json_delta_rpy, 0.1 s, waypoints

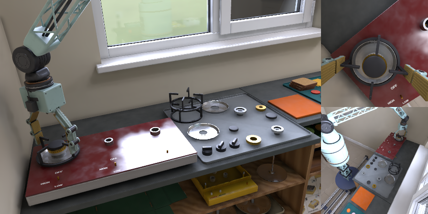R 883 -554 860, 0 0 -100, -70 71 0, 163. Base. Camera 749 416 1409, -25 -87 -43, -95 31 -7

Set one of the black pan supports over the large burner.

{"arm": {"position": {"x": 0.0, "y": 0.0, "z": -4.0}, "rotation": {"roll": -0.1, "pitch": -0.2, "yaw": 0.0}, "grip": 0.88}, "base": {"forward": 0.2, "left": 0.0, "turn_left": 0.0}}
